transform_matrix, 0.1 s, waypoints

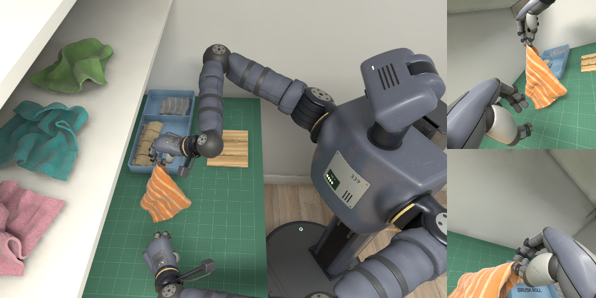R 530 -347 1049, 28 -26 -92, 56 -73 38, 0, tips 17 42 123, 23 56 125, 7 54 125, -10 43 56, -22 42 51. L 594 -108 966, -22 -40 -89, -15 91 -38, 24, tips 14 -27 124, 24 -66 125, 7 -66 125, -10 -40 66, -22 -40 59. Base. Camera 617 271 1840, -28 -56 -78, -89 45 0
right matrix: 0.775 0.564 0.284 0.530 0.629 -0.734 -0.258 -0.347 0.063 0.379 -0.923 1.049; gripper: 0.000; thumb: 0.017 0.042 0.123; index: 0.023 0.056 0.125; middle: 0.007 0.054 0.125; ring: -0.010 0.043 0.056; little: -0.022 0.042 0.051
left matrix: -0.964 -0.154 -0.216 0.594 -0.056 0.914 -0.402 -0.108 0.259 -0.376 -0.890 0.966; gripper: 0.024; thumb: 0.014 -0.027 0.124; index: 0.024 -0.066 0.125; middle: 0.007 -0.066 0.125; ring: -0.010 -0.040 0.066; little: -0.022 -0.040 0.059
base: 0.000 0.000 0.000

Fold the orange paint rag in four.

right matrix: 0.793 0.543 0.275 0.541 0.605 -0.752 -0.261 -0.336 0.066 0.373 -0.925 1.048; thumb: 0.016 0.050 0.120; index: 0.022 0.051 0.123; middle: 0.006 0.050 0.123; little: -0.021 0.042 0.051
left matrix: -0.962 -0.178 -0.206 0.598 -0.081 0.910 -0.408 -0.092 0.260 -0.375 -0.890 0.966; thumb: 0.015 -0.028 0.124; index: 0.024 -0.067 0.125; little: -0.021 -0.040 0.058
base: -0.002 0.000 -0.025
